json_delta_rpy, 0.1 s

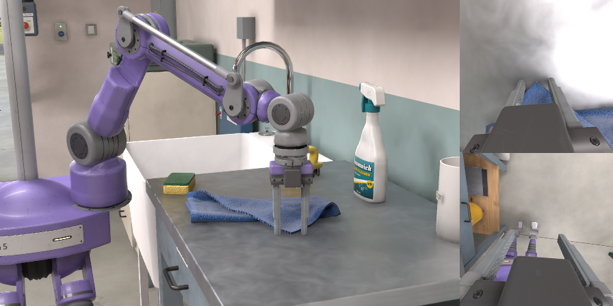R 393 -97 1108, 0 0 -100, 0 -100 0, 80. L 468 485 892, 0 0 -100, -34 -94 0, 42. Camera 1512 -8 1324, -92 32 -23, 34 94 -2

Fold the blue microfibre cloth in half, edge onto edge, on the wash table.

{"left": {"position": {"x": -0.8, "y": 0.2, "z": -0.2}, "grip": 0.18}}
